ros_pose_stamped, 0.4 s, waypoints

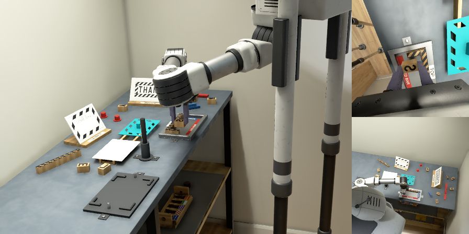R 569 73 55, -1 0 -100, 92 38 -1, 35. Base. Camera -486 1203 681, 64 -67 -37, -74 -67 -6
pose: {position: {x: 0.5686, y: 0.0733, z: 0.0552}, orientation: {x: -0.557, y: -0.831, z: 0.001, w: 0.003}}
gripper: {position: 0.0348}
base: {forward: 0.0000, left: 0.0000, turn_left: 0.000}

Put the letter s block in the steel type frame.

pose: {position: {x: 0.5690, y: 0.0737, z: 0.0464}, orientation: {x: -0.557, y: -0.831, z: 0.001, w: 0.003}}
gripper: {position: 0.0227}
base: {forward: -0.0002, left: 0.0000, turn_left: 0.000}
